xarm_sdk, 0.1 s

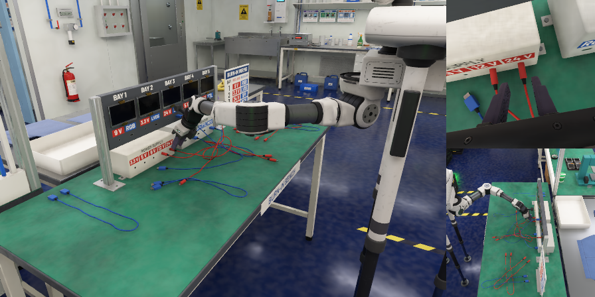R 916 51 68, 53 -3 -85, -5 -100 0, 34. Base. Camera 165 1074 587, 42 -82 -39, -89 -46 -1
arm.set_servo_cartesian([915.8, 50.8, 67.8, 179.7, -32.2, -2.5])
arm.set_gripper_position(260)
base.move(0.0, 0.0, 0.0)

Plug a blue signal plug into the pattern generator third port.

arm.set_servo_cartesian([886.1, 75.7, 83.9, 179.5, -30.7, 4.6])
base.move(0.3, 0.0, 0.0)
